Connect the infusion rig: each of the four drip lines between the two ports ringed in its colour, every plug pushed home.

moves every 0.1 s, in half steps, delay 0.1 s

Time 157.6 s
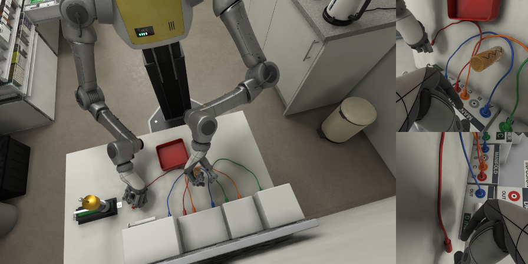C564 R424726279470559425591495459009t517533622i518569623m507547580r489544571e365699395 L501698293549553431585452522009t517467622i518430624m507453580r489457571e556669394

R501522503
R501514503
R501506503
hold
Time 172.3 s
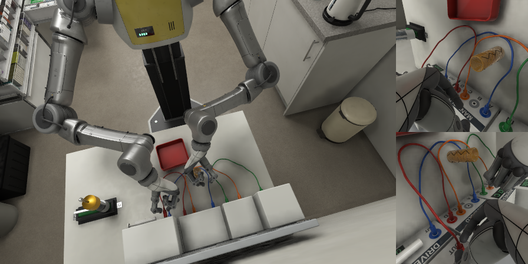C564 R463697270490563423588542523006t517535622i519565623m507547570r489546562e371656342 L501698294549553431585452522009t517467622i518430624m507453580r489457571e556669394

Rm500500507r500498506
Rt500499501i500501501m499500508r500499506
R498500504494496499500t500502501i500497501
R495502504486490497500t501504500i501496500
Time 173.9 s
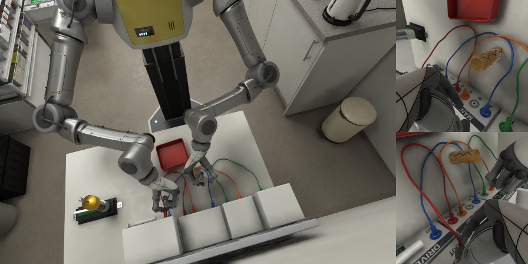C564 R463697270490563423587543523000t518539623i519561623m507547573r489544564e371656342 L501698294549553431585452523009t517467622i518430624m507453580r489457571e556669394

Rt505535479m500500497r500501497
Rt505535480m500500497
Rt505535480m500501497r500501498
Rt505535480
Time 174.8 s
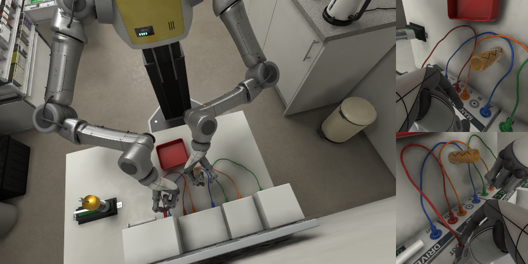C564 R463697270490563423587543523000t518540623i520561624m507548568r489546560e371655342 L501698294549553431585452522009t517467622i518430624m507453580r489457571e556669394

R504498488t505535479
R504498484t505535480
R506498480t504534480
R507498479t505535480
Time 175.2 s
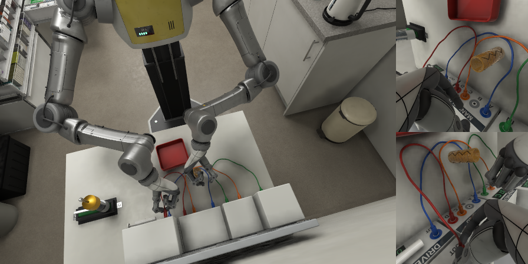C564 R463698270490563423587543523000t518540622i520561623m507548568r489546560e372655341 L501698294549553431585452523009t517467622i518430624m507453580r489457571e556669394

R505498478t505535480
Rt505535480
Rt505535480
Rt505535480
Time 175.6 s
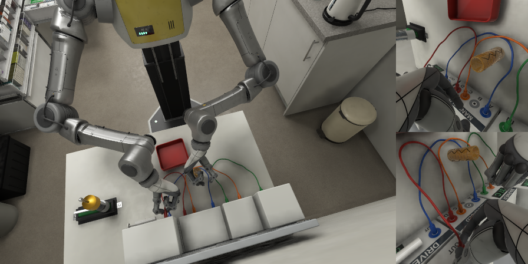C564 R464697268490563423587543523000t518539623i520561623m507548568r489546560e372655341 L501698294549553431585452523009t517467622i518430624m507453580r489457571e556669394

Rt505535480
R500498491t504532482i506471480
R501498498t503527486i504475484m500500499
R500498504t502522490i503480489
R499498506t502519492i503483491
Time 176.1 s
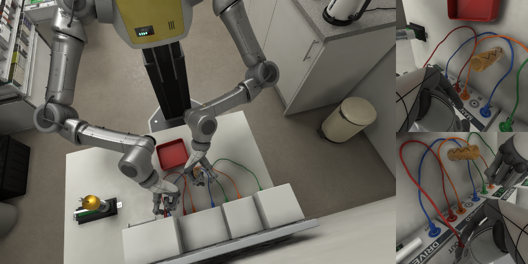C564 R464697268490563423587543523000t518539623i520561623m507548568r489546560e372655341 L501698294549553431585452522009t517467622i518430624m507453580r489457571e556669394

Rt502517493i502485493
Rt502515494i502487494
Rt502514494i502488494m500500501
Rt502513494
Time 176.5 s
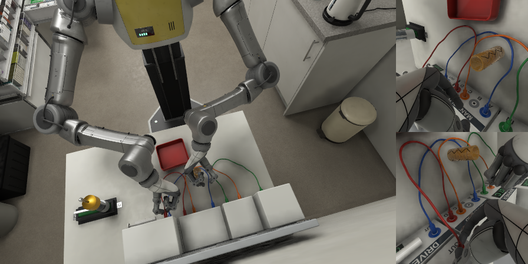C564 R463697269490563423587543523000t518539623i521561624m507548567r489546560e372655341 L501698293549553431585452522009t517467622i518430624m507453580r489457571e556669394

Rt501508497i500493497 Lt500503500i500498500
R500498500t500501500i500499500m500500499 Lt499506500i499494500
R501498498t500499500i501500500m500500499 Lt499509500i499491500
Ri501501500 Lt499510500i499491500
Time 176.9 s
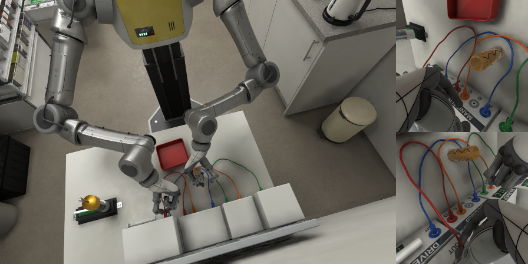C564 R464697269490563423587543523000t517538623i521561624m507548567r489546560e372655341 L501698294549553431585452522018t516473622i517425624m507453580r489457571e556669394

R500496500t500499500i501501500
R499494511t500499500i500502500
R497488523501502498500t499496500i500505500 L502498505
R494484537t499494499i498508499m500499505r500498504 L509496514499498502500
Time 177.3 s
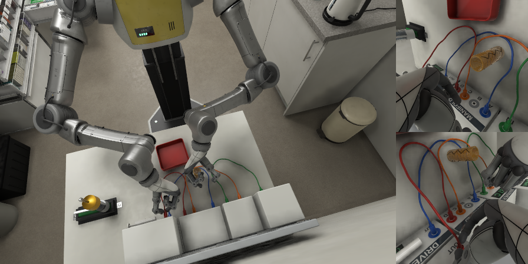C564 R463697270490563423587543523003t517537623i521563624m507548567r489546560e372655341 L501698293549553431585452522027t515479622i517419624m507453580r489457571e556669394

R489480548500502496500t499492499i498510500m500499506r500499506 L522496523499498506500
R483482554498504490500t499491499i497510500m500499506r500499507 L544496536496496512500
R476484555498506486500t498490499i497510500m500500507r500499506e458528532 L565494548495494518500
R467482550500506482500t499491500i498508500m500500507r500499505e451528538 L581494551494492520500
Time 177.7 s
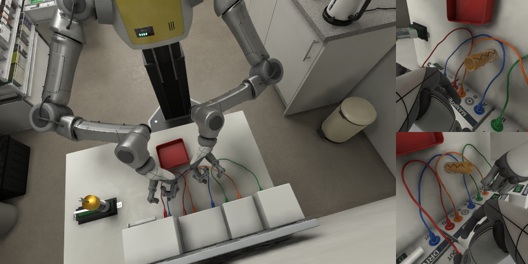C564 R461694279491563423590538521018t516527622i518575624m507547573r489545567e366657344 L507698299547555431587457525027t515480622i517419624m507453580r489457571e560670399

R459478544500506482500r500499503 L591492550495492522500
R453476539500506482500 L598494546495490522500
R451474533500508482500r500500501 L599494545493490521500
R449474530501508480500 L598496542494490520500
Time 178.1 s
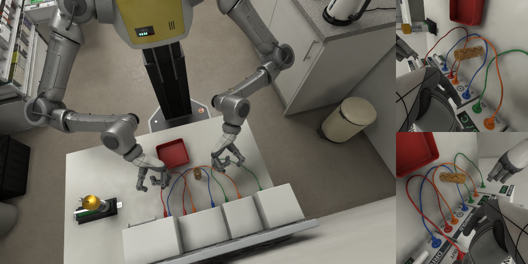C564 R452688289497564423596524516028t515520622i517581624m507547580r489543571e351662355 L528696309542560432591474533027t515480622i517419624m507453580r489457571e578669421

R448472527500506482500m500500501 L596494541496492521500
R450470522499506484500 L592492539496492521500
R458474516498506486500 L580494533495494518500
R469480511499504488500 L558496523496494512500
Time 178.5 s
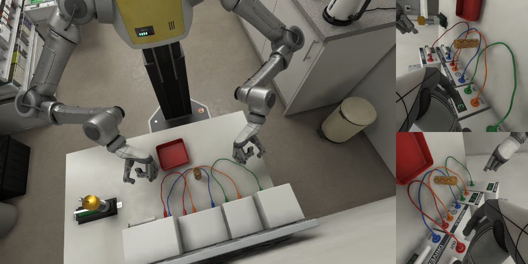C564 R442683293501564423599512512028t515520622i517581624m507547580r489544571e340662363 L547695317536564432592488538027t515480622i517419624m507453580r489457571e588663438

R480488508499502493500 L536498514497496505500
R489496503 L515498506499498502500
hold
hold
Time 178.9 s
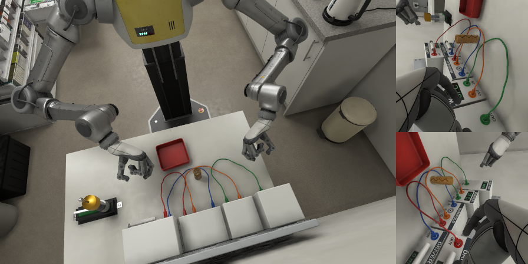C564 R439682294503564423599509511028t515520622i517581624m507547580r489544571e337661365 L552695318535564432591491540027t515480622i517419624m507453580r489457571e590661441

L498498504
hold
hold
L498498504
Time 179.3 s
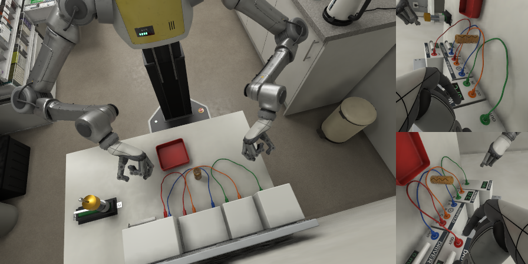C564 R439682294503564423599509511028t515520622i517581624m507547580r489544571e337661365 L552695318536564432591491540027t515480622i517419624m507453580r489457571e590661441

R499498502
hold
hold
hold
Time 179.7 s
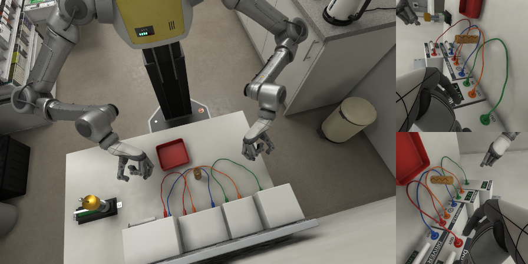C564 R440682294503564423599509511028t515520622i517581624m507547580r489544571e337661365 L552695318536564432591491540027t515480622i517419624m507453580r489457571e590661442

hold
hold
hold
hold
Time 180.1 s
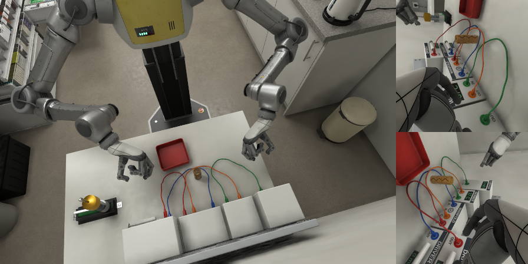C564 R440682294503564423599509511028t515520622i517581624m507547580r489544571e337661365 L552695318536564432591491540027t515480622i517419624m507453580r489457571e590661442

done
